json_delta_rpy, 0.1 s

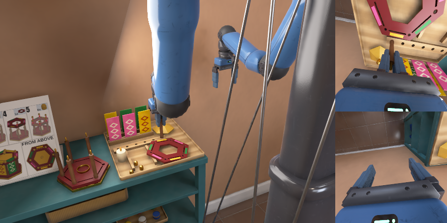R 554 -263 1005, 0 0 -100, 0 100 0, 94. L 538 81 893, 17 -1 -98, 5 100 0, 15. Base. Camera -410 458 1450, 82 -36 -44, -42 -91 -5

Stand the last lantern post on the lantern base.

{"left": {"grip": 0.00}}
